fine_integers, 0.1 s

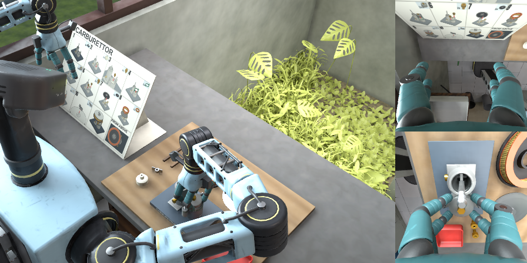R 416 -106 90, 0 0 -100, 100 -1 0, 30, tips 19 -22 131, 19 24 131, -19 24 132, -19 -25 131. L 371 432 274, 0 0 -100, 0 -100 0, 112, tips 19 66 131, 19 -66 131, -19 -66 131, -19 66 131. Base. Camera -143 -593 1054, 55 48 -69, 69 -73 4
41600,-10578,8952,22347,22073,-5,3040,1875,-2228,13109,1857,2431,13135,-1857,2363,13153,-1857,-2454,13130,37085,43225,27429,31396,0,-34,11170,1857,6608,13105,1857,-6613,13102,-1857,-6612,13102,-1857,6611,13103,0,0,0

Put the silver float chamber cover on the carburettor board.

41597,-10575,8961,22347,22072,-2,1403,1875,-1917,13116,1857,1898,13135,-1857,1803,13054,-1857,-1927,13131,37078,43214,27435,31407,1,-19,11170,1858,6609,13105,1857,-6613,13102,-1857,-6612,13102,-1857,6611,13103,-4,-7,0
